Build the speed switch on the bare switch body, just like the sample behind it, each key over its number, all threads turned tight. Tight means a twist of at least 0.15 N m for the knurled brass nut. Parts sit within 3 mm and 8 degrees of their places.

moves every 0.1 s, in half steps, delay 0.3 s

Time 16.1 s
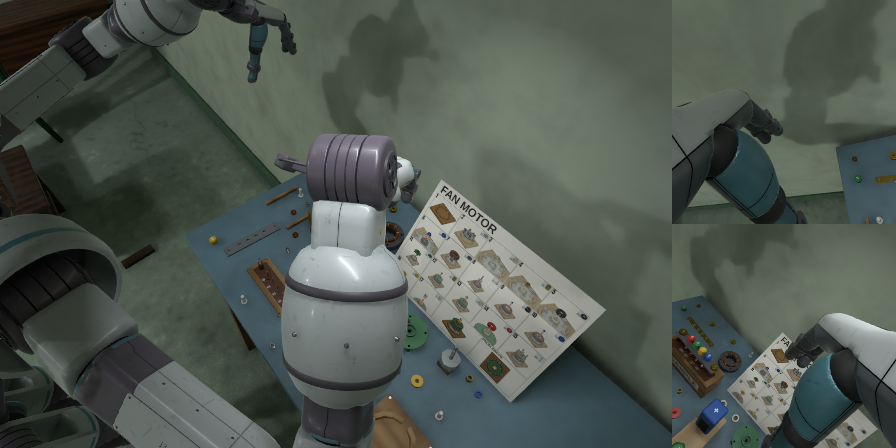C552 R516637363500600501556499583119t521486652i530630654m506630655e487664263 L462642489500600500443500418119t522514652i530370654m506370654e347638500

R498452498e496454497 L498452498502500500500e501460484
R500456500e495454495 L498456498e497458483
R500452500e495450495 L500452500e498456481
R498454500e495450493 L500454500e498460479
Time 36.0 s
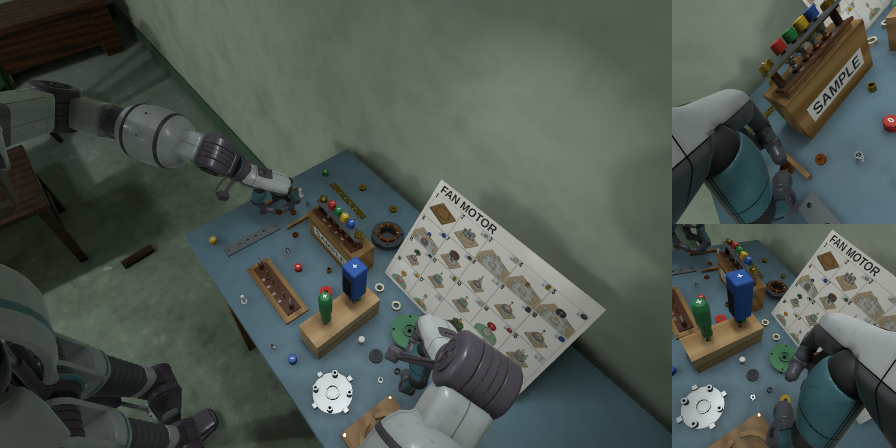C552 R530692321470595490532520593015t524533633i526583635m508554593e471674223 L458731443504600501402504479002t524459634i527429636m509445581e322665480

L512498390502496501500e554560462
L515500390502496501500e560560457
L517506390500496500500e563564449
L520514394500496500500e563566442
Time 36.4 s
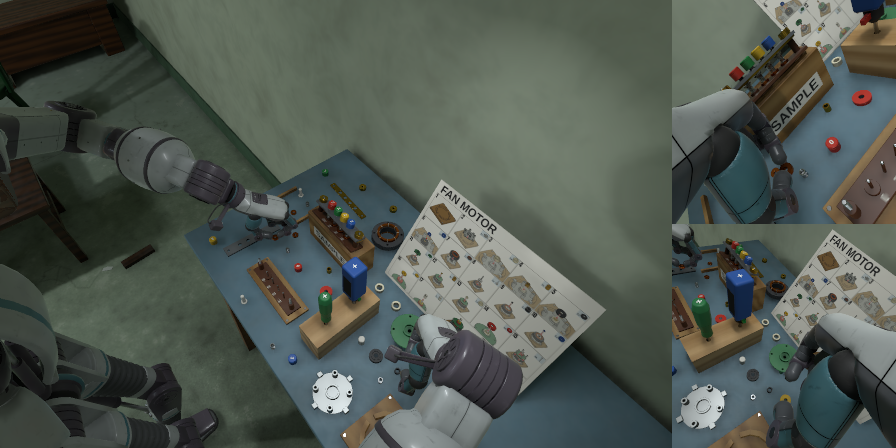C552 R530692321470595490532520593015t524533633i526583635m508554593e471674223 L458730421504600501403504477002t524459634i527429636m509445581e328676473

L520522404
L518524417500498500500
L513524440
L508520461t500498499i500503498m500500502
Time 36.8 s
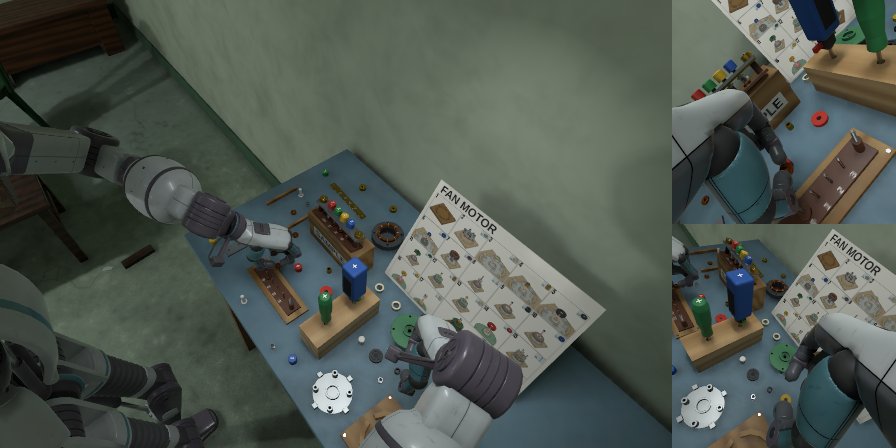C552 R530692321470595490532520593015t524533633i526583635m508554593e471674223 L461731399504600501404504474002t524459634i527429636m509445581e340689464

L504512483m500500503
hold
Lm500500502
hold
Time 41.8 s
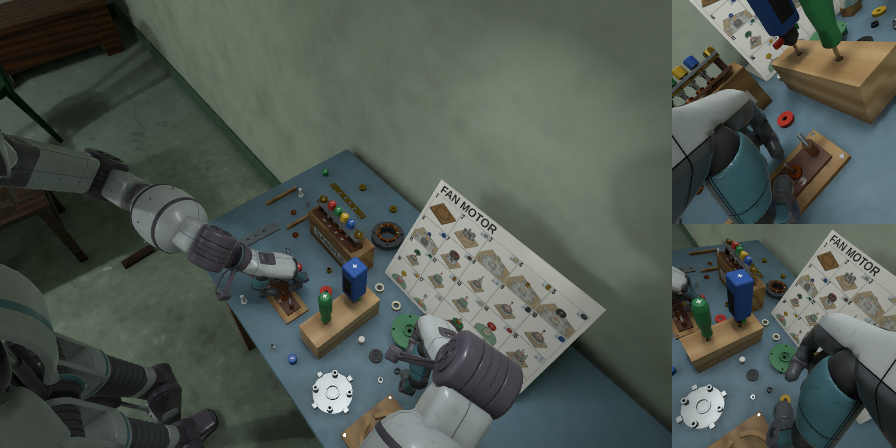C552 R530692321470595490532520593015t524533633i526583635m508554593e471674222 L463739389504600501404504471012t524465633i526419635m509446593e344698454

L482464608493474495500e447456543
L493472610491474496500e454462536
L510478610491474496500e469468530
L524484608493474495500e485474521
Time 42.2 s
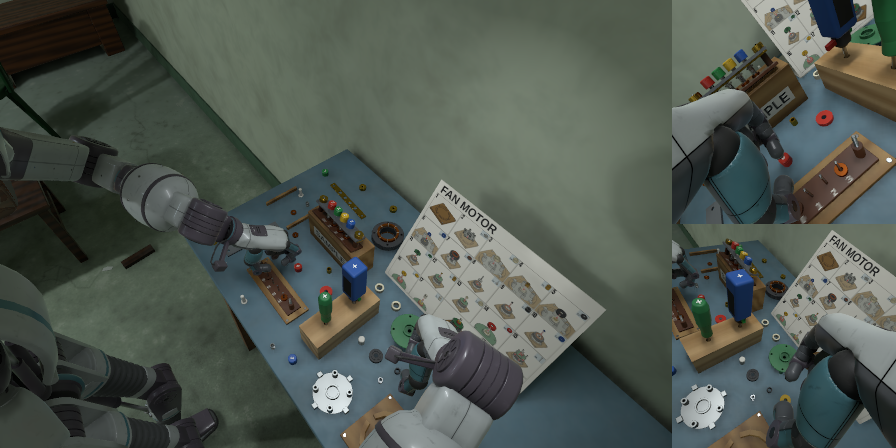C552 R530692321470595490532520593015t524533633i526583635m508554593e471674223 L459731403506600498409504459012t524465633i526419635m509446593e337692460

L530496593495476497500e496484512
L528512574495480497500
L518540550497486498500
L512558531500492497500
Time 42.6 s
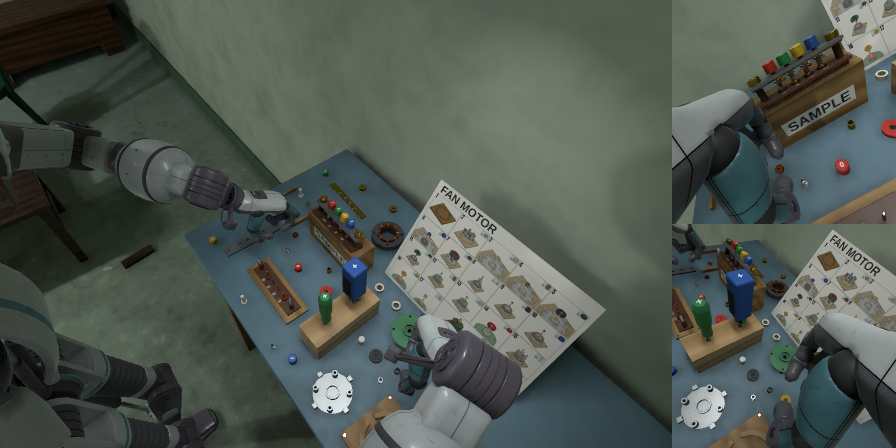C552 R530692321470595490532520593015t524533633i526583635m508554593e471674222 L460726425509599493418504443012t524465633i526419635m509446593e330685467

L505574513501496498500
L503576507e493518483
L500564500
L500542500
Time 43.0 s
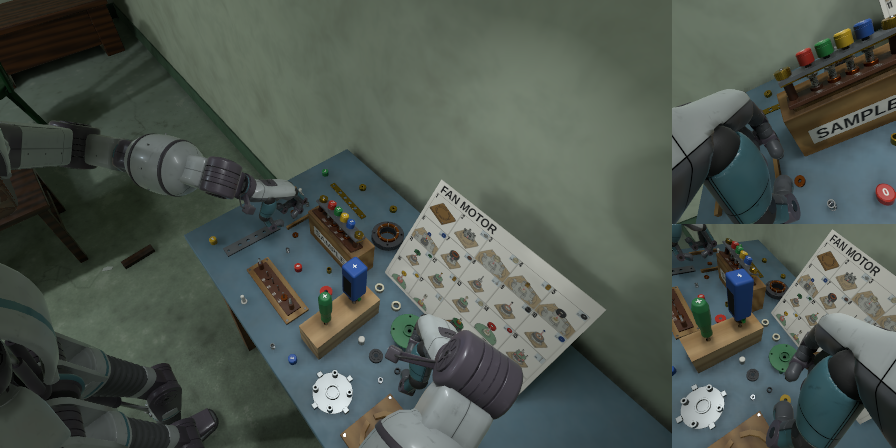C552 R530692321470595490532520593015t524533633i526583635m508554593e471674223 L465732436512599491424503435012t524465633i526419635m509446593e329686466

L501520498
hold
hold
L498500499
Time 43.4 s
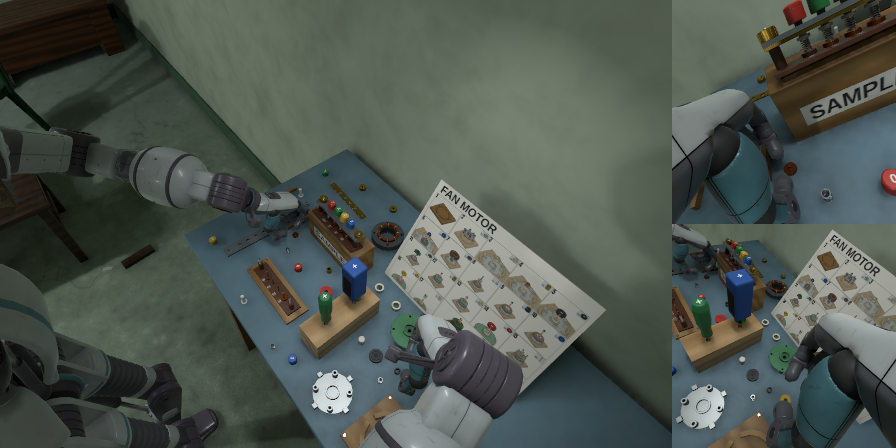C552 R530692321470595490532520593015t524533633i526583635m508554593e471674223 L466745437512599491425503434012t524465633i526419635m509446593e328689463

hold
L502502501
L503504502
L505506503
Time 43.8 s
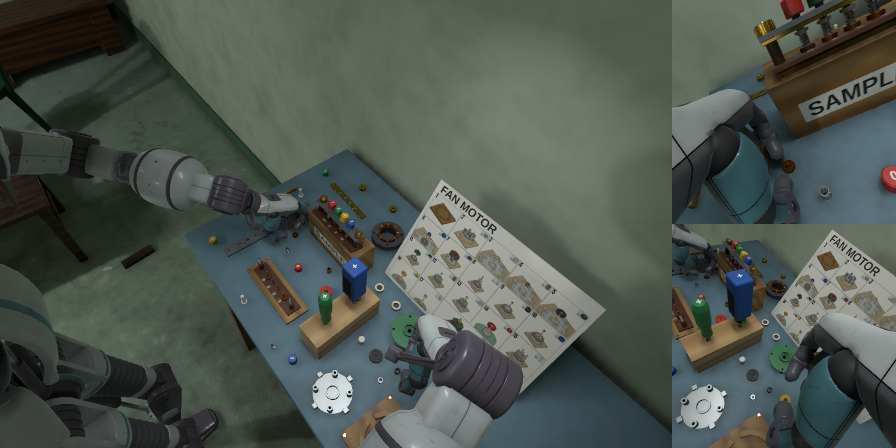C552 R530692321470595490532520593015t524533633i526583635m508554593e471674223 L465746437512599492425504434012t524465633i526419635m509446593e328689463

L507508505
L508508503
L508508503
L505508503
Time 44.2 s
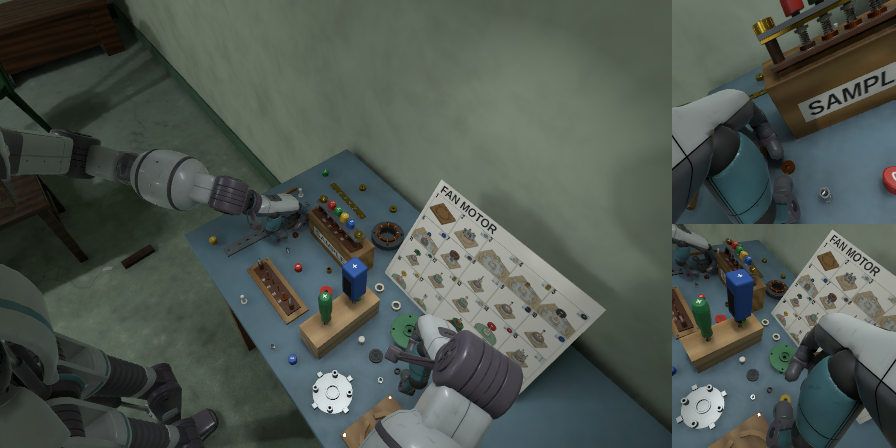C552 R530692321470595490532520593015t524533633i526583635m508554593e471674223 L466747438512599491425504434012t524465633i526419635m509446593e329689462

L503510502
L502510501
L503510500
L502510501
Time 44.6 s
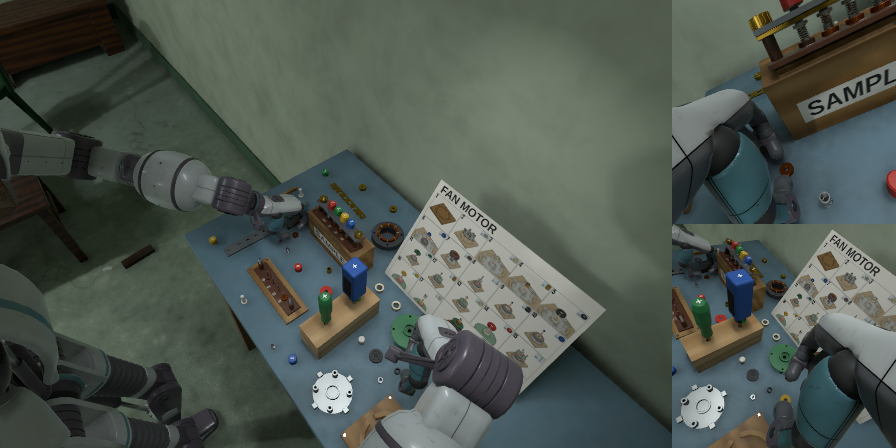C552 R530692321470595490532520593015t524533633i526583635m508554593e471674223 L467748438512599491425504434012t524465633i526419635m509446593e330690462

L502512501
L500500500
hold
hold
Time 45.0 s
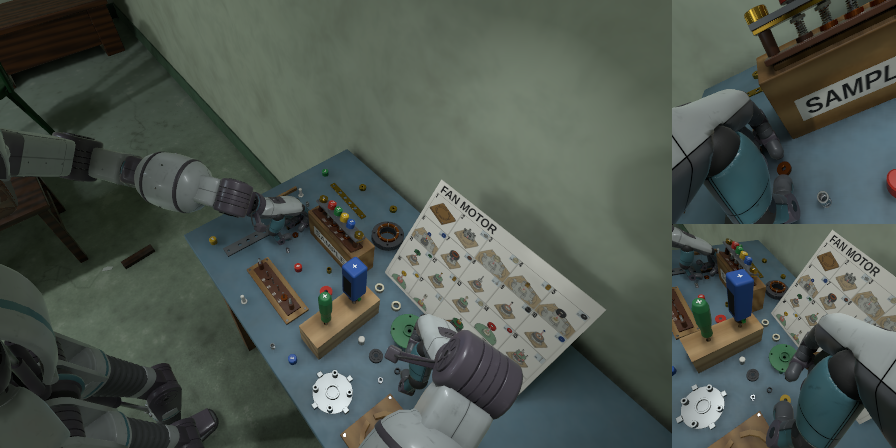C552 R530692321470595490532520593015t524533633i526583635m508554593e471674223 L468750438512599491425504434012t524464633i526419635m509446593e330691461

hold
hold
hold
L500500503t500498500i500503500
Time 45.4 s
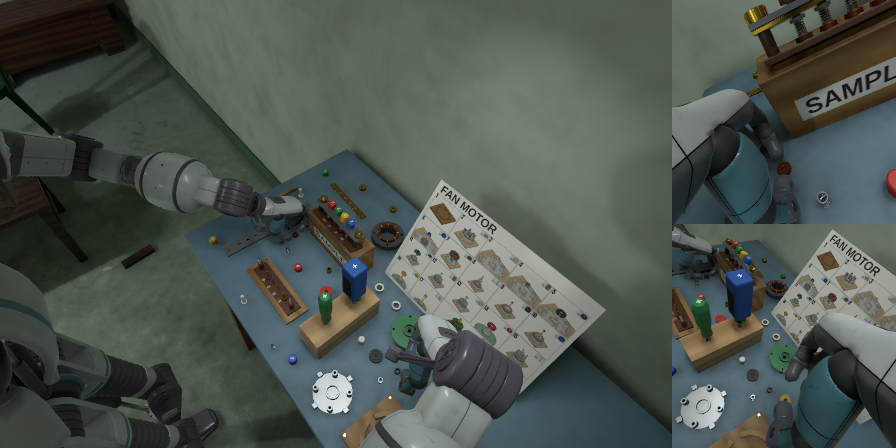C552 R530692321470595490532520593015t524533633i526583635m508554593e471674223 L468750438512599491425504434012t524464633i526419635m509446593e330691461

L502502501t500496500i500505500
L502502501t500496500
Li501505500
Li501505500
Lt500498500i501505500
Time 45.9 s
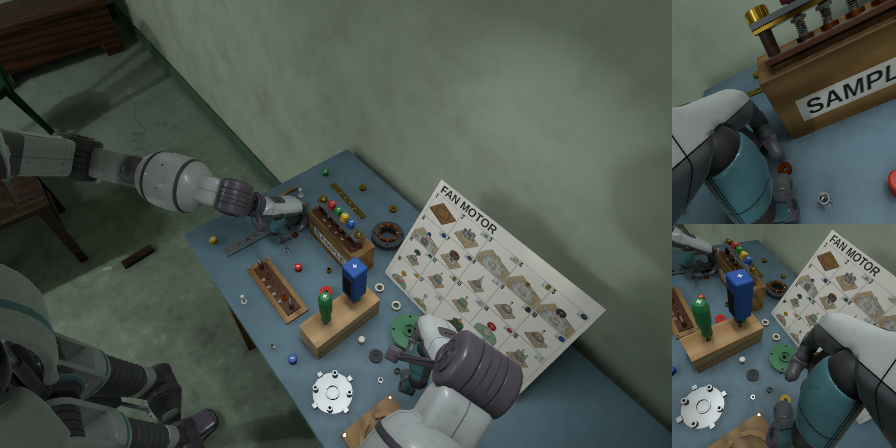C552 R530692321470595490532520593015t524533633i526583635m508554593e471674223 L468750439512599491425504434008t524462633i526422635m509446593e330691461

Lt500497500i500505500
Lt500501500i500501500
Lt500499499i500502498m500500499
L500500500t501498499i501503498m500501496
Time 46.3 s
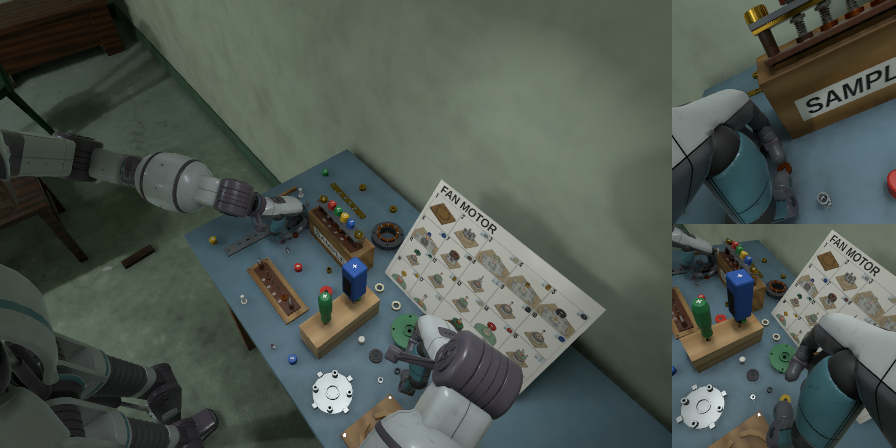C552 R530692321470595490532520593015t524533633i526583635m508554593e471674223 L468750438512599491425504434003t524460633i527428636m509446593e330691461

L500494500
L500482500t500496499i500503499m500500496
L502466501i500503499m500500496
L500448500m500500496
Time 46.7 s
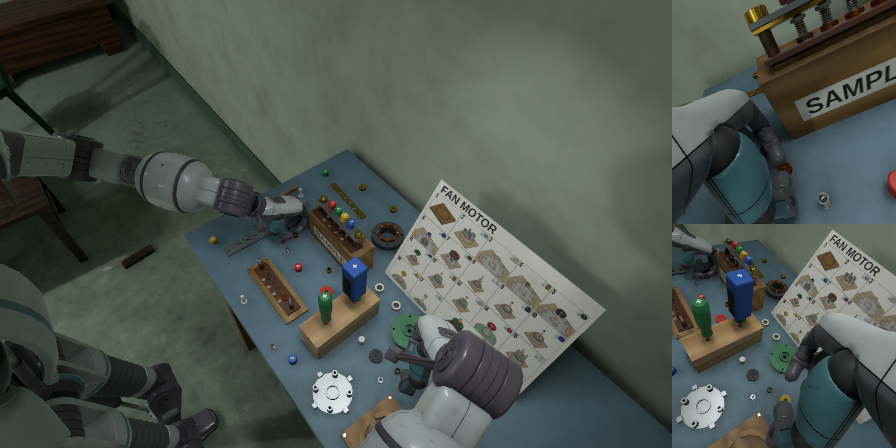C552 R530692321470595490532520593015t524533633i526583635m508554593e471674223 L468749439512599491425504434002t524460633i527429635m509446591e330691461

L500426500m500500496
L500410500m500500496e513472527
L498412496
L494426491499504502500m500499497
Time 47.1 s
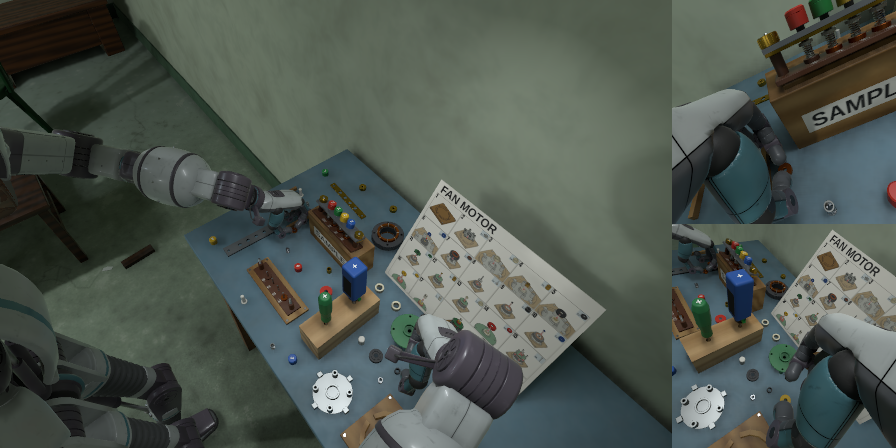C552 R530692321470595490532520593015t524533633i526583635m508554593e471674223 L468742439512599492425504434002t524460633i527429635m509446586e330689463

L486454475499510502500
L476474458499516502500
L463496434499522502500
L459504419500528500500e473492503
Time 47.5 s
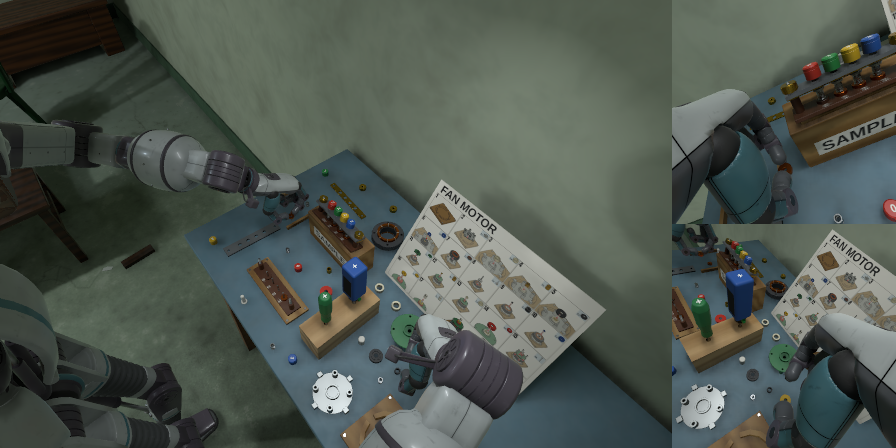C552 R530692321470595490532520593015t524533633i526583635m508554593e471674223 L467725437512599491424504435002t524460633i527429635m509446582e332685467

L464514403498532499500e482500497
L476520397497532500500e497510490
L491530393497534500500e516524482
L506532396500532500500e528528478
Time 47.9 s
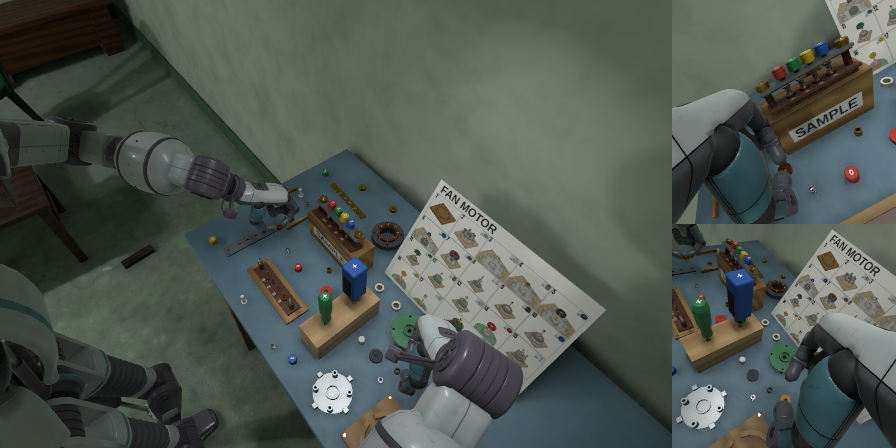C552 R530692321470595490532520593015t524533633i526583635m508554593e471674223 L459724421511599490413504451002t524460633i527429635m509445581e327683468

L513538406499530502500
L517536421497524500500
L514534446497518500500
L508528464498512499500
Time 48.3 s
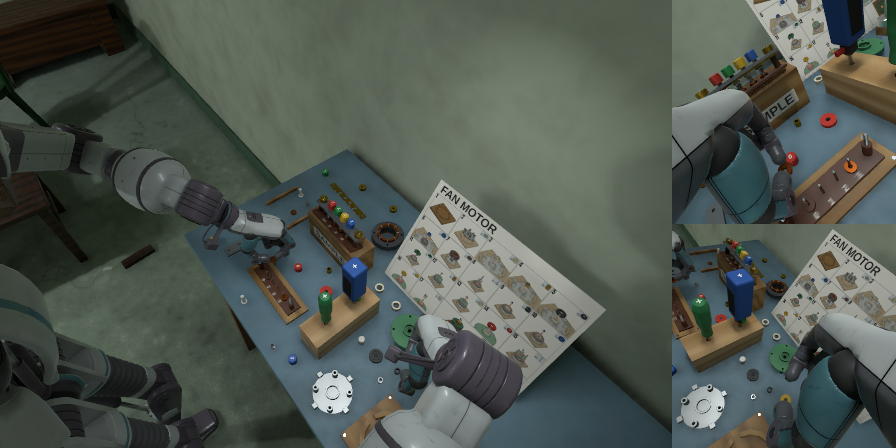C552 R530692321470595490532520593015t524533633i526583635m508554593e471674223 L459731400507599487404504471002t524460633i527429635m509445581e332689463

L506514485
hold
hold
hold
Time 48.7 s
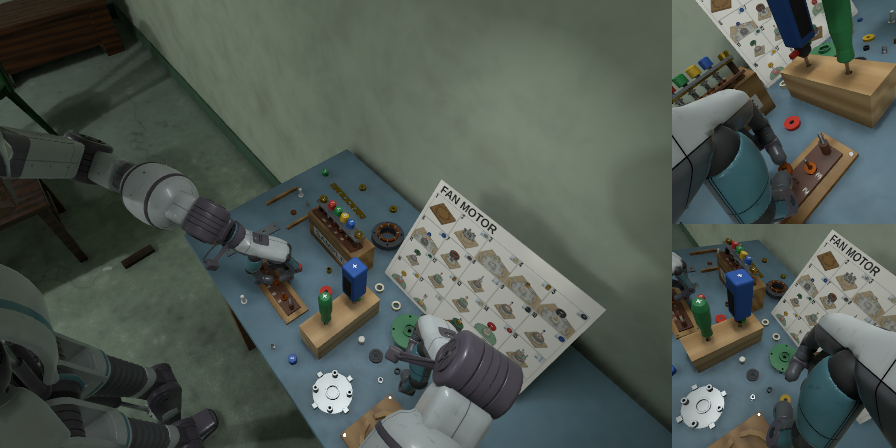C552 R530692321470595490532520593015t524533633i526583635m508554593e471674223 L461736392506599486402503480002t524460633i527429635m509445581e335692461

L499502502
hold
L499506502
L500508500
L500512500
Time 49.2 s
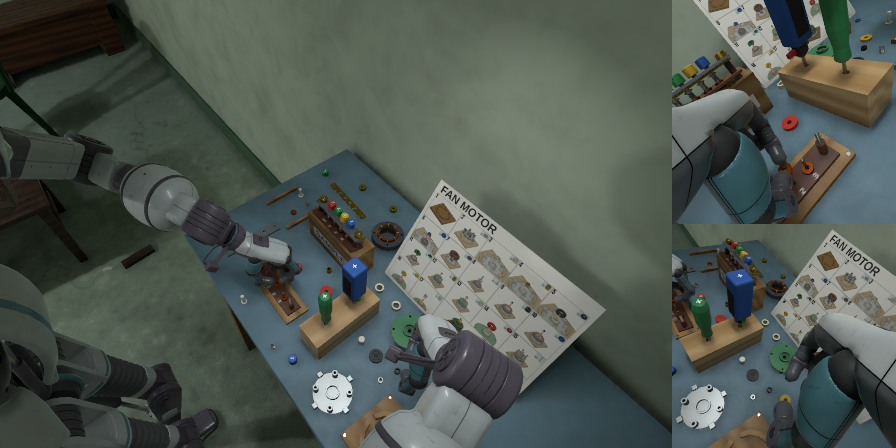C552 R530692321470595490532520593015t524533633i526583635m508554593e471674223 L461737392506599486402504480002t524460633i527429635m509445581e335692460

L500512500t500498499i500502499m500500501
L499512502m500500503
L500512500
L500512500m500500503
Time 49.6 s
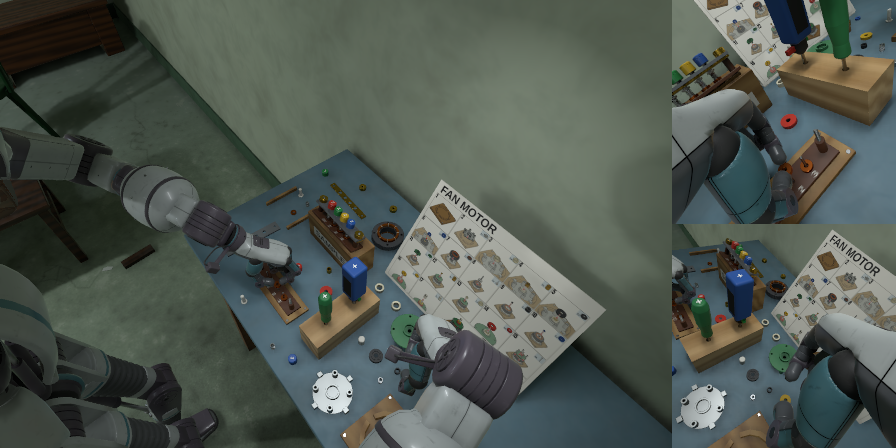C552 R530692321470595490532520593015t524533633i526583635m508554593e471674223 L461738392506599486402504480002t524460633i527429635m509445581e335692460

L500512500
L500512500
L500512500
L500512500
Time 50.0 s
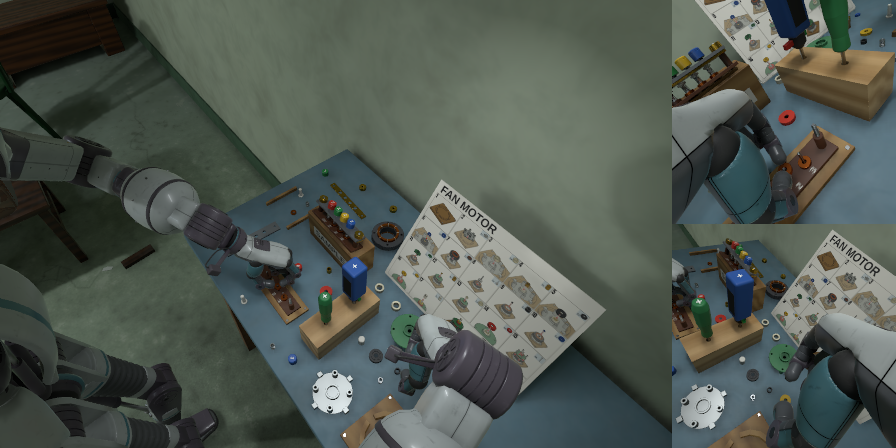C552 R530692321470595490532520593015t524533633i526583635m508554593e471674223 L461741392506599486402503480002t524460633i527429635m509445584e334693459

L499510502
L500512500
L500512500
L500512500
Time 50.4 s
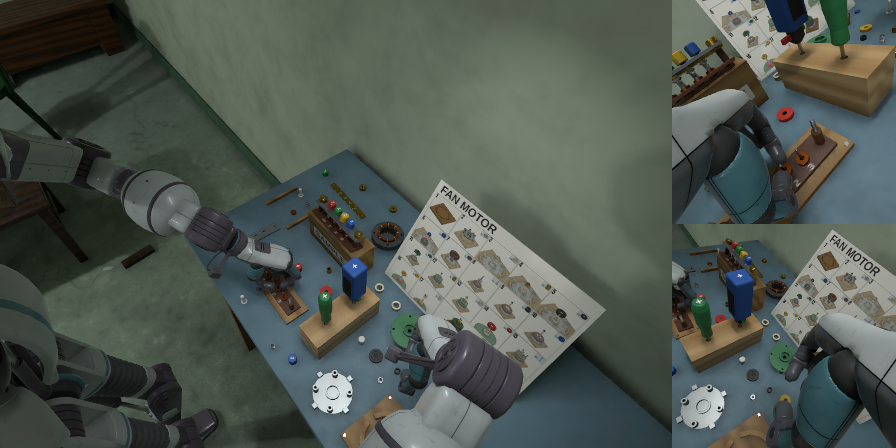C552 R530692321470595490532520593015t524533633i526583635m508554593e471674223 L461743392506599486402503480002t524460633i527429635m509445585e333694458

L500510500
L500508500
L500506500
L500500500
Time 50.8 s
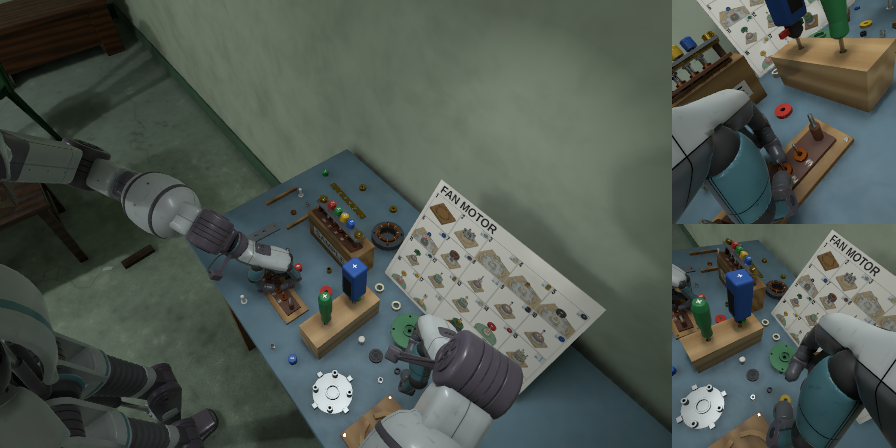C552 R530692321470595490532520593015t524533633i526583635m508554593e471674223 L461745392506599486402503480002t524460633i527429635m509445585e333694458

hold
hold
hold
hold
hold
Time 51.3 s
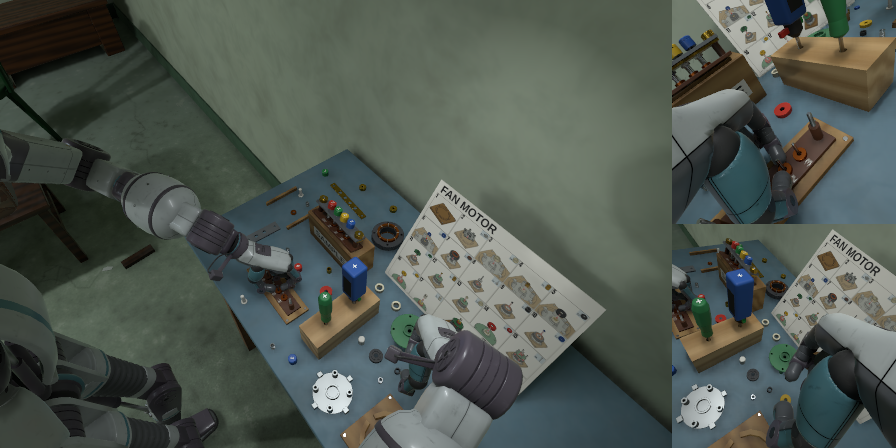C552 R530692321470595490532520593015t524533633i526583635m508554593e471674223 L461746392506599486402504480002t524460633i527429635m509445585e333694458

hold
Lt500499500i500501500
Lt500501500i500499500
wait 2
Lt500502500i499496500m500500502
Lt500505500i499492500m500500505
Li499492500m500500506
Lt500503500m500500505
Lm500500503
Lt500499500m500500502
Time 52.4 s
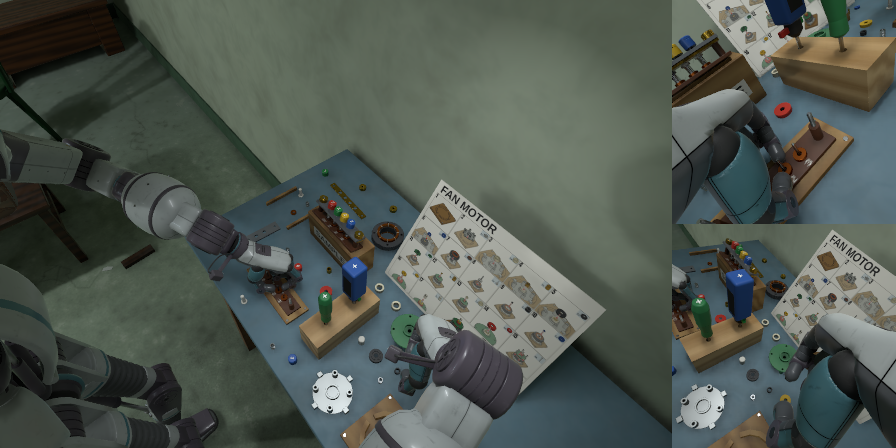C552 R530692321470595490532520593015t524533633i526583635m508554593e471674223 L461746392506599486402504480007t524462633i526425635m509446587e333694458

L499494502
L498486503
L498476506
L497466510502500501500
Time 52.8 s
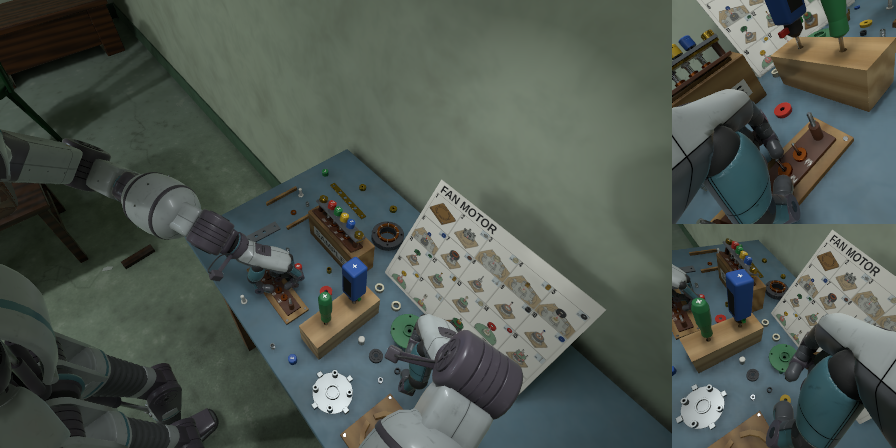C552 R530692321470595490532520593015t524533633i526583635m508554593e471674223 L461746392506599486402504480012t524465633i526419635m509446592e333694458

L493454527
L489444546503500502500
L482446570504500501500
L478456590506500502500e466434554
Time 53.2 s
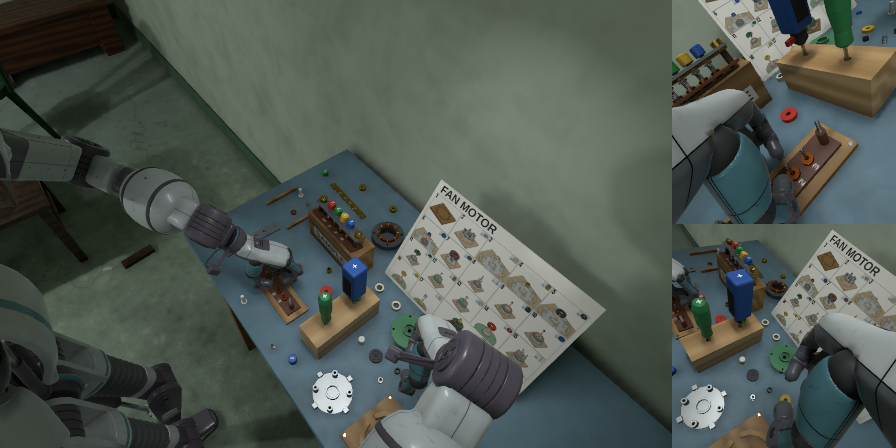C552 R530692321470595490532520593015t524533633i526583635m508554593e471674223 L460740394506599486402503480011t524464633i526419635m509446593e333693459

L480476604506500502500e459428554
L487490611506500502500
L494504611506500502500
L501510612508500503500
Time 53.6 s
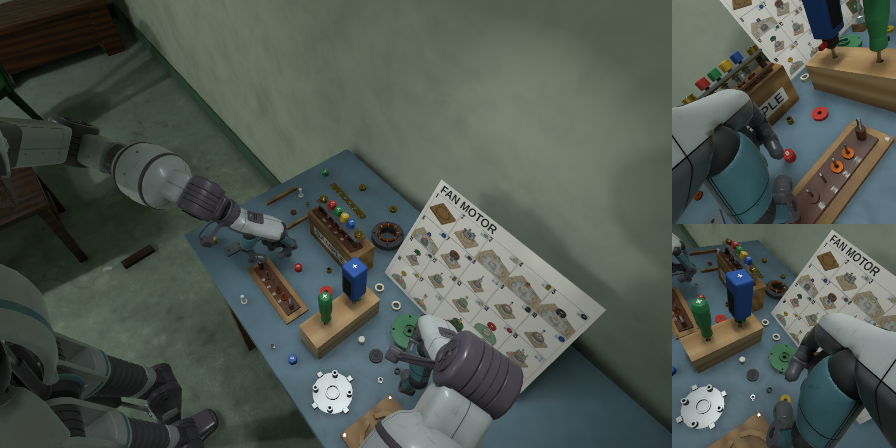C552 R530692321470595490532520593015t524533633i526583635m508554593e471674223 L456730409506599490402504480011t524464633i526419635m509446593e328683468

L511514609508500503500
L518518609507500500500
L525524606507500500500
L528530601507500500500
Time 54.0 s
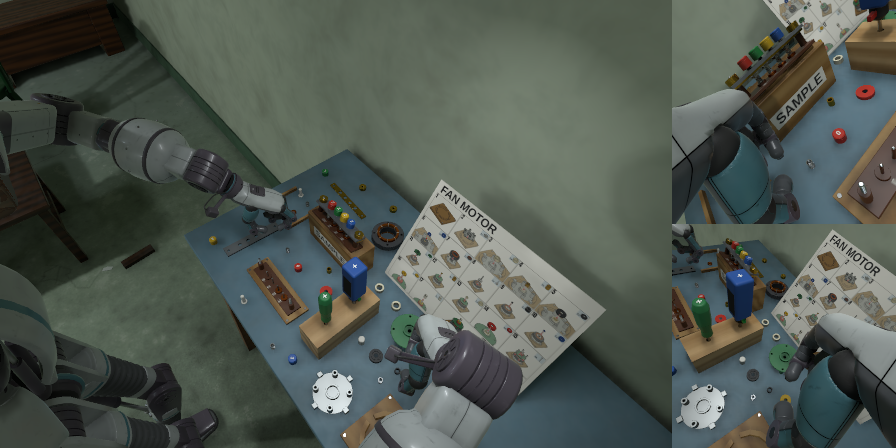C552 R530692321470595490532520593015t524533633i526583635m508554593e471674223 L456731431504600495402503481011t524464633i526419635m509446593e322672475

L528538581e520496507
L521548560504500501500e519504501
L514548535
L509536519
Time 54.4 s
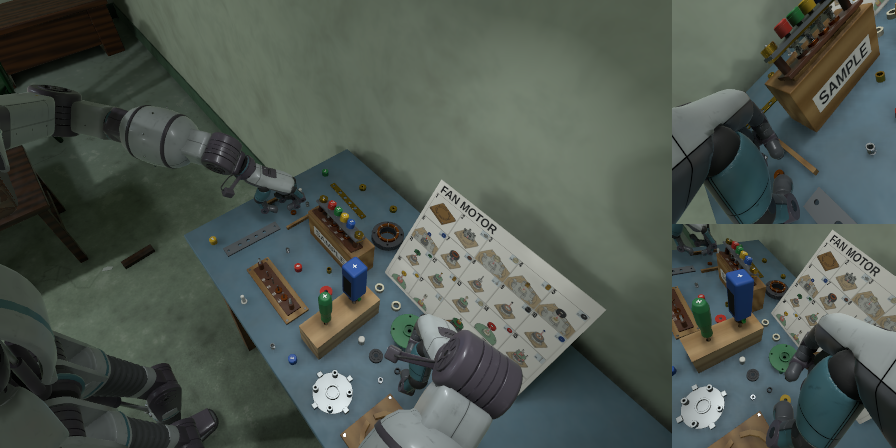C552 R530692321470595490532520593015t524533633i526583635m508554593e471674223 L462738454503600499402503481011t524464633i526419635m509446593e323667479

L501522508
L499510502
hold
hold
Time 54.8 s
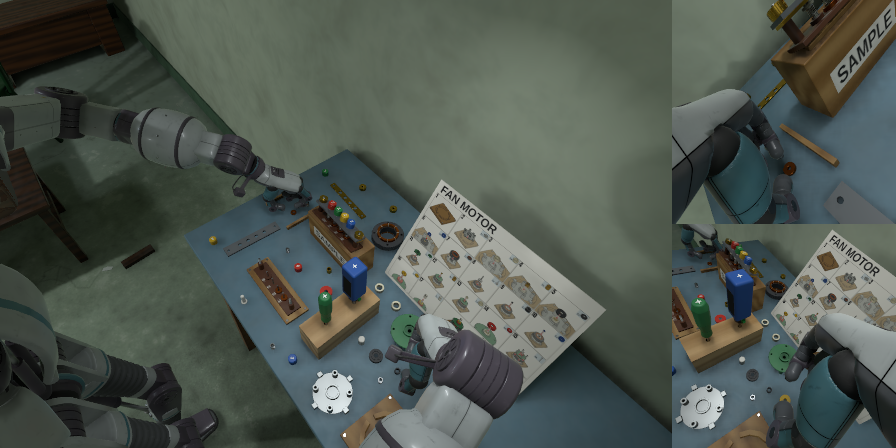C552 R530692321470595490532520593015t524533633i526583635m508554593e471674223 L464746459503600500402503481011t524464633i526419635m509446593e325669478

hold
hold
L504504501
L507506500
L507508500
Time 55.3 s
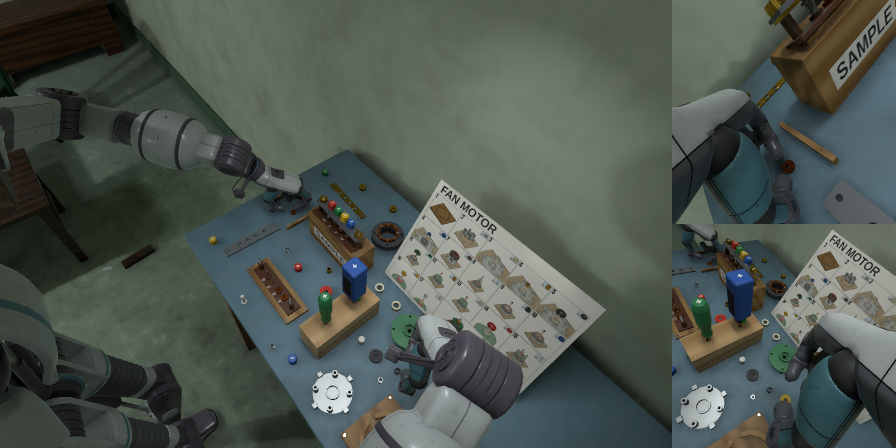C552 R530692321470595490532520593015t524533633i526583635m508554593e471674223 L464746459503600501402503481011t524464633i526419635m509446593e325669478

L507506500
L507508500
L506508499
L504510501
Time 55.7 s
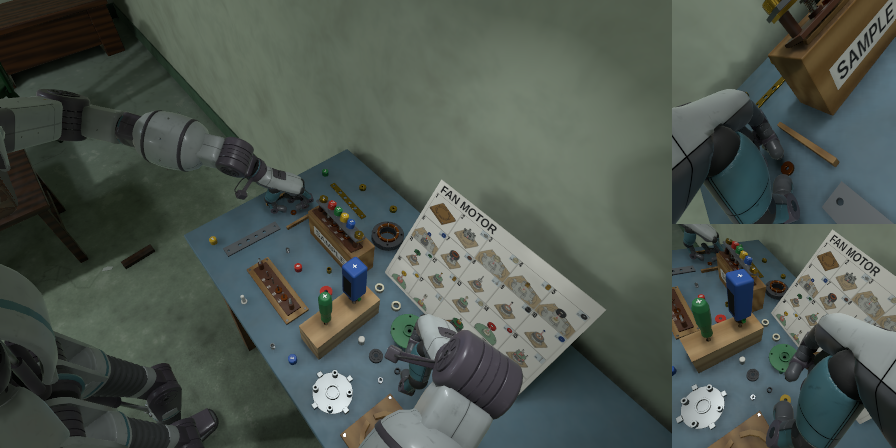C552 R530692321470595490532520593015t524533633i526583635m508554593e471674223 L465747459503600500402503481011t524464633i526419635m509446593e326670477

L503510500
L503510500
L501510498
L500510500
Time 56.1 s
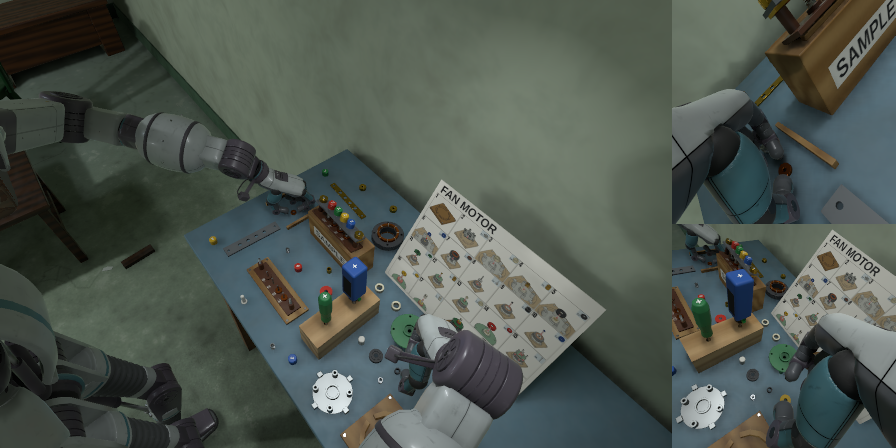C552 R530692321470595490532520593015t524533633i526583635m508554593e471674223 L466748459503600501402503481011t524464633i526419635m509446593e327671477

L500510500
L500500500
Lt501500501
hold
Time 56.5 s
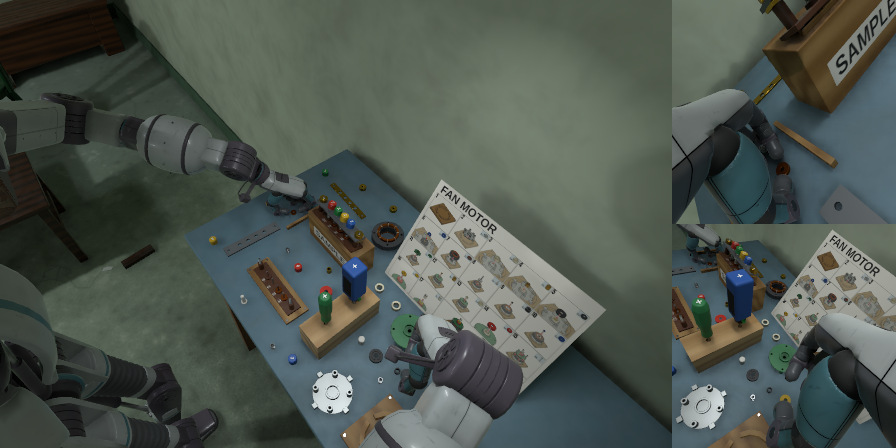C552 R530692321470595490532520593015t524533633i526583635m508554593e471674223 L466750459503600501402503481011t524464633i526420635m509446593e328672476

hold
Li500499501
hold
Lt500498500i500502500
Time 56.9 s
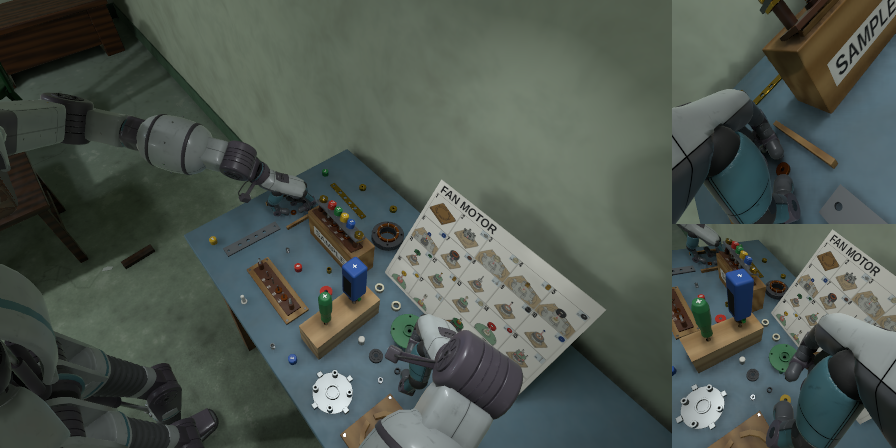C552 R530692321470595490532520593015t524533633i526583635m508554593e471674223 L466750459503600500402503481011t524464633i526420635m509446593e328672476

Lt500496500i501505500
L500502500
Li501505500
Lt500498500i500505500
Lt500498500i500505500
Lt500497500i500505500
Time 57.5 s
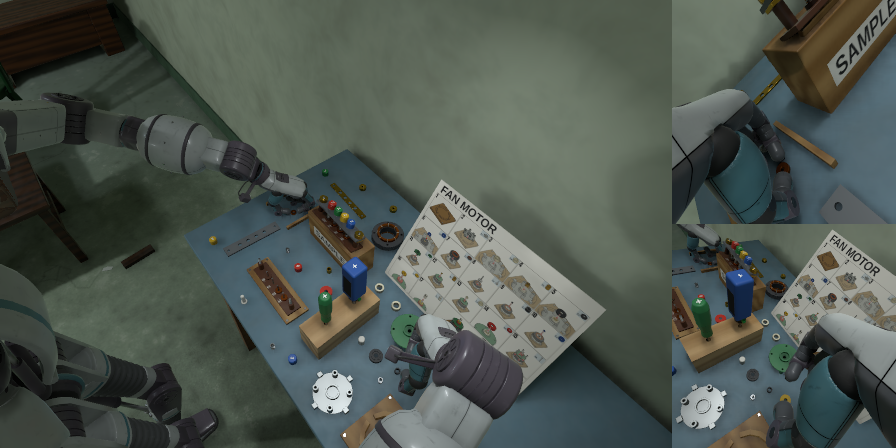C552 R530692321470595490532520593015t524533633i526583635m508554593e471674223 L466750459503600500402503481006t524461633i527424635m509446593e328672476

Lt500501500i500500499
Lt500498499i500502499m500500498
Lt500498498m500501496
L500500500t500497499i500503499
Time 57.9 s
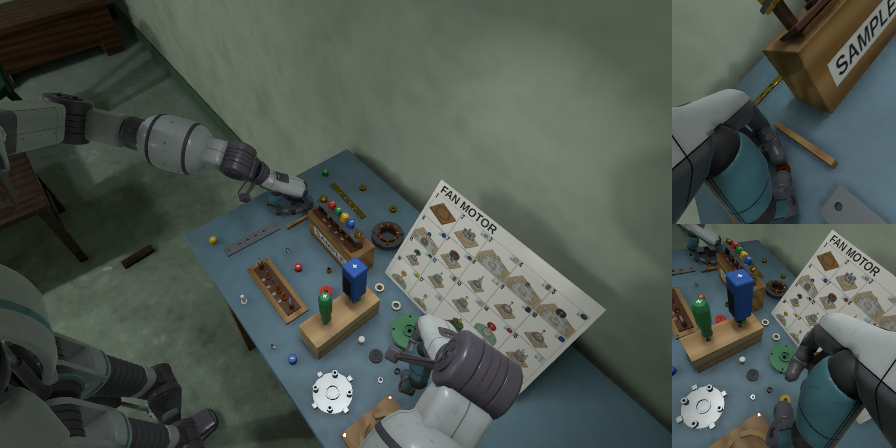C552 R530692321470595490532520593015t524533633i526583635m508554593e471674223 L466749459503600500402503481002t524459634i527428636m509446593e328672476

L500494500m500500496
L500482500m500500496
L500466497t501496499i501504499m500500496
L497454490m500500496
